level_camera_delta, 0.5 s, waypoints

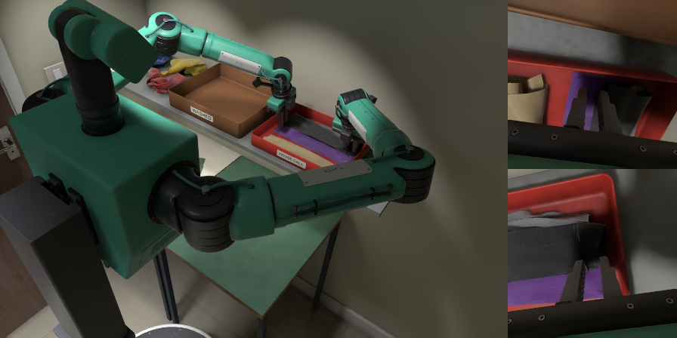R 343 759 1001, 20 94 28, 80 0 -60, 21. L 126 763 1141, 11 98 14, 59 -18 79, 16. Base. Camera 1960, 2 66 75, 100 -3 0

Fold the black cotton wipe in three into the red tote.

R428376475481500514500 L458368464474497445500 B500500500
